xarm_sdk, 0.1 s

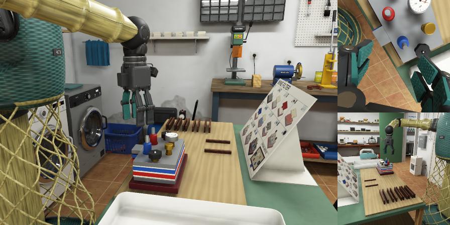R 609 -293 1064, 1 -1 -100, 67 -74 2, 76. Base. Camera 793 -949 1266, -14 95 -27, 99 14 0
arm.set_servo_cartesian([608.6, -293.2, 1064.5, 178.9, -0.1, 42.2])
arm.set_gripper_position(573)
base.move(0.0, 0.0, 0.0)

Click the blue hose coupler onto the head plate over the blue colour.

arm.set_servo_cartesian([576.1, -267.4, 1087.0, 179.0, 0.1, 42.3])
arm.set_gripper_position(771)
